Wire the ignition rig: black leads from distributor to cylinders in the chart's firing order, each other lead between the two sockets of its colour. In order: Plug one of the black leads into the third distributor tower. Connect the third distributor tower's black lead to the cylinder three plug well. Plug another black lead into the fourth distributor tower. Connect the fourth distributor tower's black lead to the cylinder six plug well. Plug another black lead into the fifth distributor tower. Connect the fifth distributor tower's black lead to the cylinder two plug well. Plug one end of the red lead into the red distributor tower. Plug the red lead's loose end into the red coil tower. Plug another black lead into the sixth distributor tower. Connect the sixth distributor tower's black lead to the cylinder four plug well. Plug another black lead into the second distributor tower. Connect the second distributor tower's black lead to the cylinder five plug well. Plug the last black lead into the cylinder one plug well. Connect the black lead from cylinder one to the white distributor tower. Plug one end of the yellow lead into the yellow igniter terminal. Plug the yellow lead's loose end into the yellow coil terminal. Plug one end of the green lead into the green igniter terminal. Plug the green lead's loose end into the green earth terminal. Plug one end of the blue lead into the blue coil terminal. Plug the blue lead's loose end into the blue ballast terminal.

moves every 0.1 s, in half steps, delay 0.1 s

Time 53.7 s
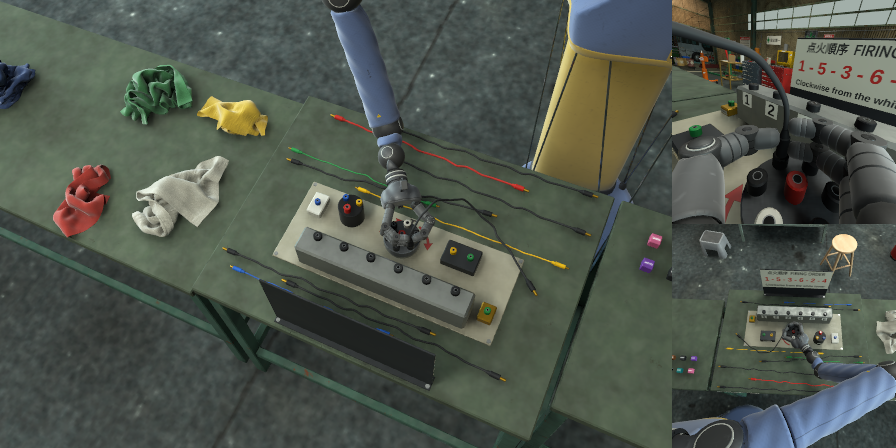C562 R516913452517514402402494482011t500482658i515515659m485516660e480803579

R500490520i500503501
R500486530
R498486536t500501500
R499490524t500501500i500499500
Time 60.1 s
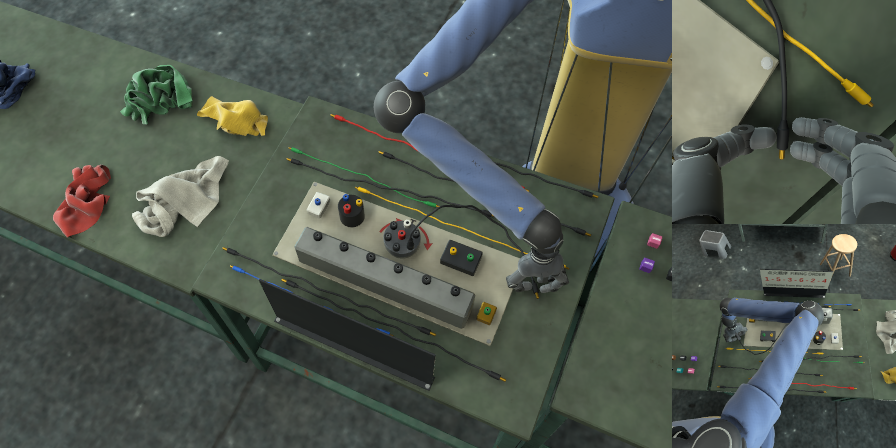C562 R600935427506600493599495510017t500479659i515519660m485519660e513814494

R502506495
R502506495
R505504496
R503498501
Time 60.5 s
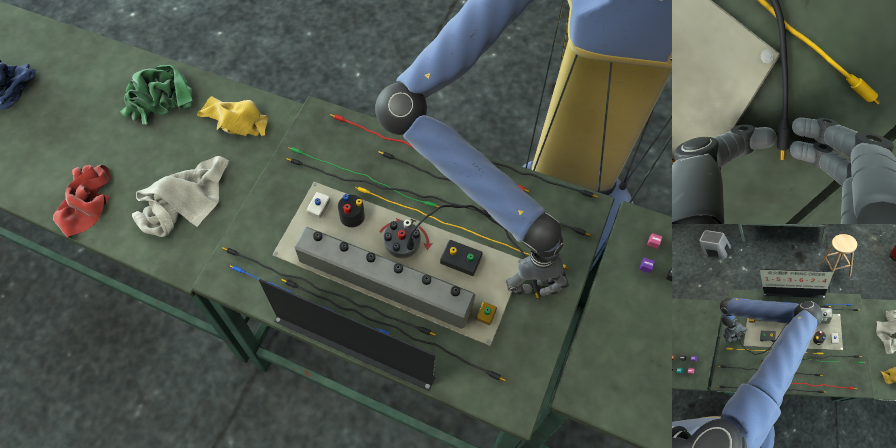C562 R600936425505600493599495510016t500480658i515518660m485519660e514815493

Ri500501500
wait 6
R503500503
hold
hold
R503500501
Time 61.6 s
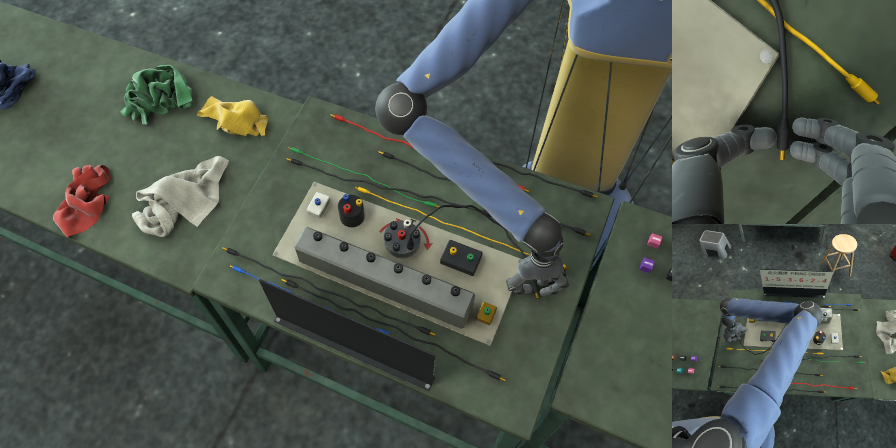C562 R600936425505600493599495510016t500480658i515519660m485519660e514815493

hold
Rt500503500i500496500m500496500
R503498501t500504500m500495500
Rt500504500i500496500
Rt500499500i500496500m500501500
Rt500501499i500499500m500498499
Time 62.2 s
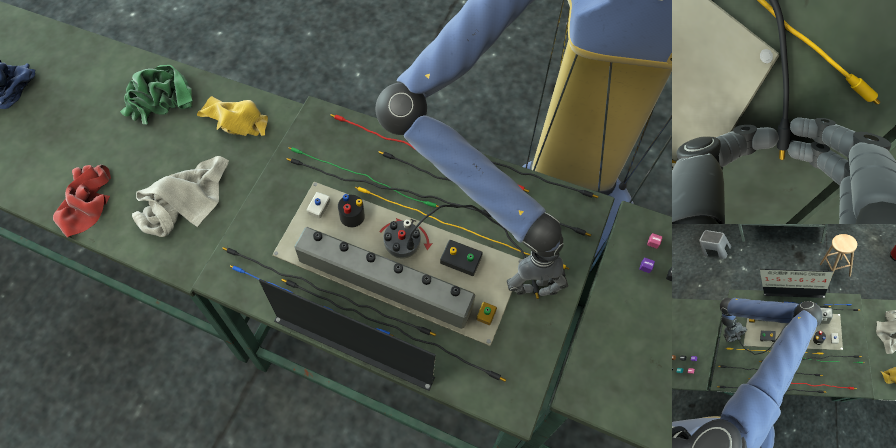C562 R600936425505600493599495510011t500482658i515516660m485516660e514815493

Rt500504497i500497498m500496497
Rt500508496i500495497m500492496
Rt500508496
Rt500508496i500494497
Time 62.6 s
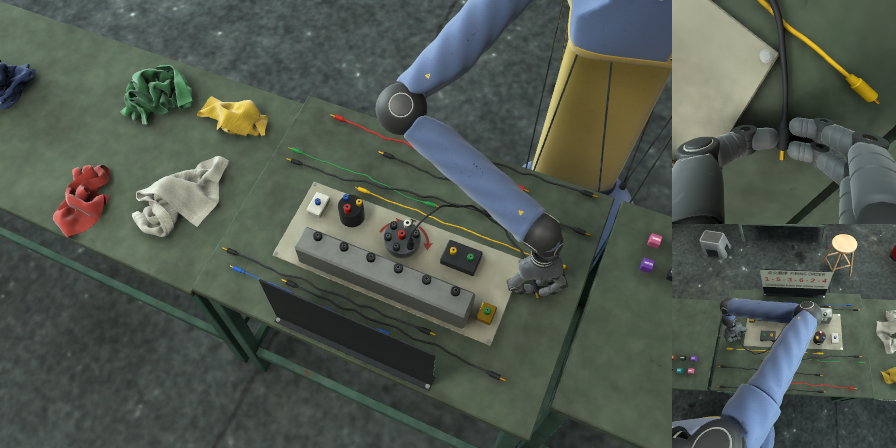C562 R600937425505600493599495510010t500483657i515515659m485515659e514815493

hold
R503496501
Rt500506497i500495498m500495498
Rt500502499i500498499m500498499
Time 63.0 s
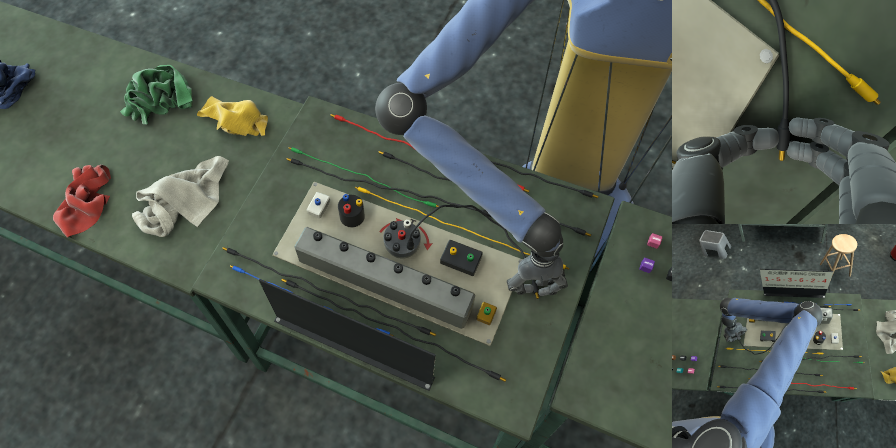C562 R600936425505600493599495510009t500483658i515515659m485515659e514815493

Rt500499500i500501500m500501500
Rt500498500i500502500m500502500
Rt500497500i500503500m500503500
hold
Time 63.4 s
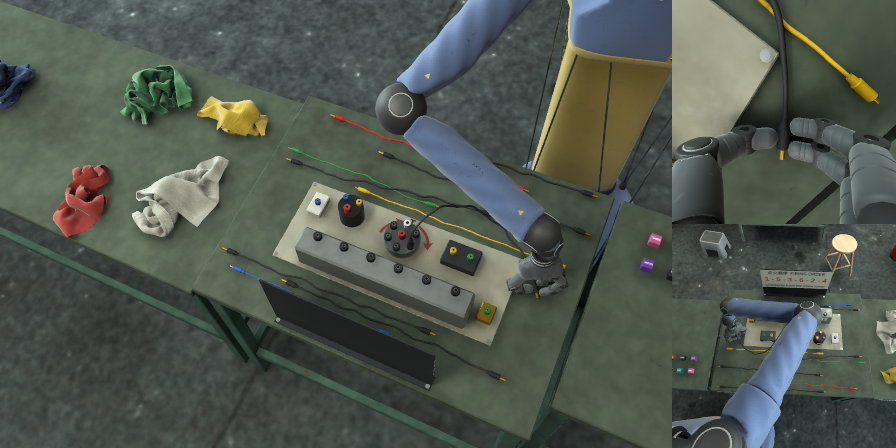C562 R600936425505600493599495510014t500481658i515517659m485517659e514815493

hold
Ri500501500m500501500
R502496504m500501500
R502492506i500501501
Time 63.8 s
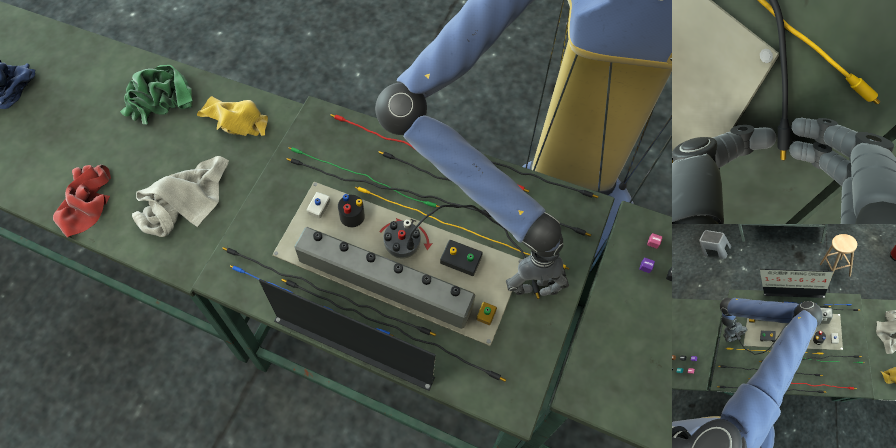C562 R600936426505600493599495510017t500479658i515518659m485518660e514815493

R502486506t500500501
hold
Ri500501500m500501500
R501498502
